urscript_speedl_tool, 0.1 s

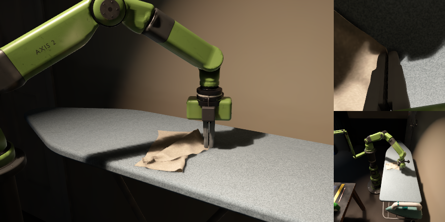R 98 377 825, 0 100 0, 99 0 -17, 2. Camera 1251, -1 31 95, 100 3 0

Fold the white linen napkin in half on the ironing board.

speedl(in_tool([0.005, 0.000, 0.003, 0.00, 0.00, 0.00]), a=5)
rq_move(243)
